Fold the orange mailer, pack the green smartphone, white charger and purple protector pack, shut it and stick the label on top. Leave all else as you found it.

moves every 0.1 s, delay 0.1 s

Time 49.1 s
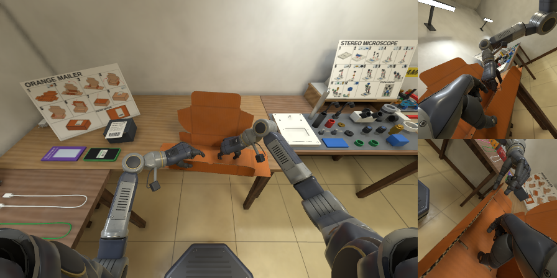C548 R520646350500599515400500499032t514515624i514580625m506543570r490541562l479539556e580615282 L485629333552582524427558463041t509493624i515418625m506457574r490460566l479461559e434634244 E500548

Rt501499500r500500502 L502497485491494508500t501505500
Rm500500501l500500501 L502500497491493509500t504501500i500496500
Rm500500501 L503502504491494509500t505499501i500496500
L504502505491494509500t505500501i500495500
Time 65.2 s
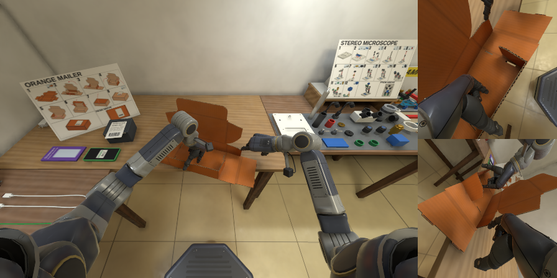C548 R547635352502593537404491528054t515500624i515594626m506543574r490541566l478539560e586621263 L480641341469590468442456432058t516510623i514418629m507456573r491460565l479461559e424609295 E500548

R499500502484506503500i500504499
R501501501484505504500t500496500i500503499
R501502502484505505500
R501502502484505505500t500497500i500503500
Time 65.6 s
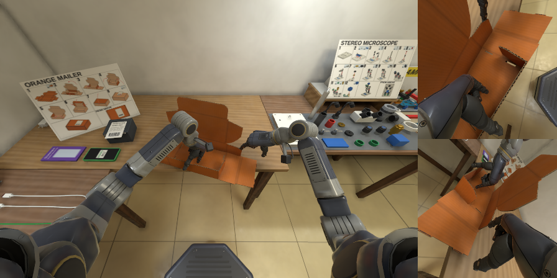C548 R546636352499599513408494538061t515495624i515598625m506543574r490541566l478539560e588616271 L480641341469590468442456432058t516510623i514418629m507456573r491460565l479461559e424609295 E500548

R501502501484504505500t500497500
R501503501484504505500t500498500
R501506501485505505500t500497499i501502499
R501509500486505504500i501503499
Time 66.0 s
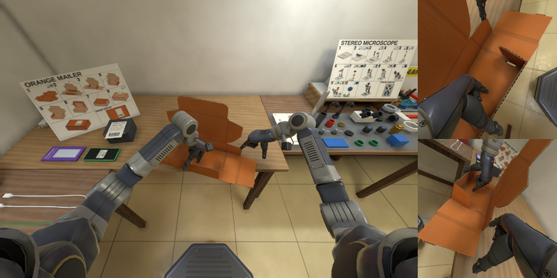C548 R547638351490599486411497546066t515492624i515601625m506543574r490541566l478539560e589612278 L480641341469590468442456432058t516510623i514419629m507456573r491460565l479461559e424609295 E500548

R501511499488504504500t501497499
R501512498491503503500i500505498
R500512498495502501500t500499500
R499512498i500505498
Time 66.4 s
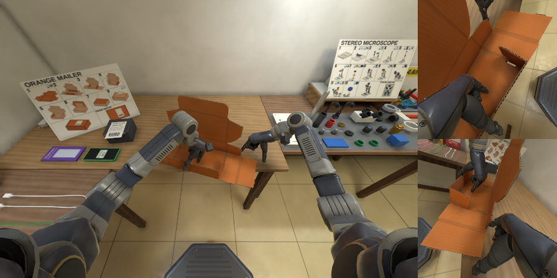C548 R547642350484595474414500551069t515489623i515602625m506543574r490541566l478539560e587611279 L480641341469590468442456432058t516510623i514419629m507456573r491460565l479461559e423609295 E500548

R498509495501502499500i501506498
R496504491502504499500e502508486
R495500488504505498500i500506498
R494500488507505497500
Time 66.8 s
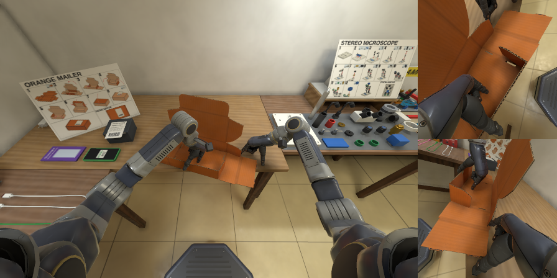C548 R545645347485596477417500555071t515489623i515605624m506543574r490541566l478539560e587615274 L480641341469590468442456432058t516510623i514419629m507456573r491460565l479461559e423609295 E500548

R493499488508505496500i500503499
R492499488508505496500
R492499489509505495500i501500500
R491499489510505494500i501499500
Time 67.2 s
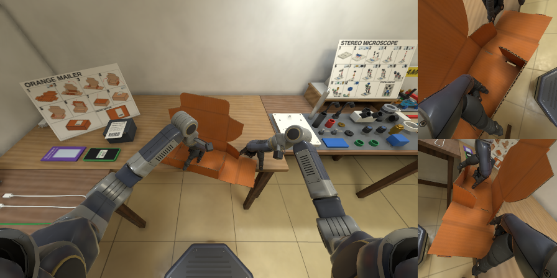C548 R542645343489599489421498561072t515489623i515608623m506543574r490541566l478539560e584622264 L480641341469590468442456432058t516510623i514419629m507456573r491460565l479461559e424609295 E500548

R491499489511505494500i501498501
R491499490511505494500
R493499493507503496500
Ri500498501
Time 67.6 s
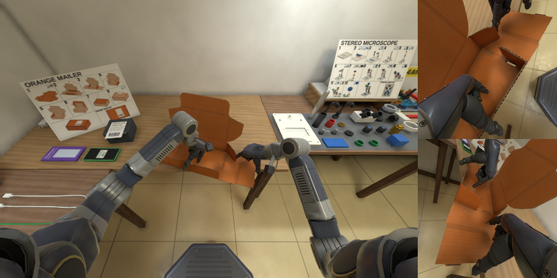C548 R539644339498600505425495566071t515489623i515606623m506543574r490541566l478539560e577628255 L480641341469590468442456432058t516510623i514418629m507456573r491460565l479461559e424609295 E500548

R500500500
hold
hold
R494499498506498496500
